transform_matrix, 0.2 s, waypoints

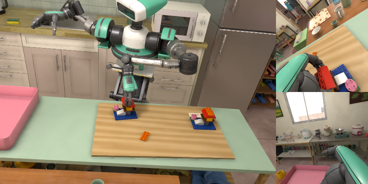R 388 -426 1225, 77 -11 -63, 6 -97 24, 96, tips 15 -12 123, 21 106 124, 4 106 125, -13 107 122, -28 104 102. L 427 50 913, -1 0 -100, -89 -45 1, 58, tips 16 -10 124, 24 -83 125, 6 -83 125, -10 -42 56, -22 -42 51. Base. Camera 1468 273 1677, -83 -13 -55, -21 97 10
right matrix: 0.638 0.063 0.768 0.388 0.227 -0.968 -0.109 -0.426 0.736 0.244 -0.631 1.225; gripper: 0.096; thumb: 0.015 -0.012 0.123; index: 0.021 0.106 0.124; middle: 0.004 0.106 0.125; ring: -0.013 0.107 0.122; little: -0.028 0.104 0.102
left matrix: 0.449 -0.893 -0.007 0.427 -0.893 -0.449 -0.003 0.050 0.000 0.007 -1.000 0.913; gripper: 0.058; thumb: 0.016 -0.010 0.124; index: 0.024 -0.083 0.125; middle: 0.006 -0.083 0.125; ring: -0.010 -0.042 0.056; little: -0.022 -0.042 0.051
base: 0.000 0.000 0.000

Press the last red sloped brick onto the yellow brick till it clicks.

right matrix: 0.638 0.063 0.767 0.388 0.226 -0.968 -0.109 -0.426 0.736 0.243 -0.632 1.225
left matrix: 0.459 -0.888 0.000 0.426 -0.888 -0.459 -0.004 0.052 0.004 0.002 -1.000 0.909; gripper: 0.043; thumb: 0.017 -0.041 0.119; index: 0.023 -0.066 0.123; middle: 0.006 -0.069 0.122
base: 0.000 0.000 0.001
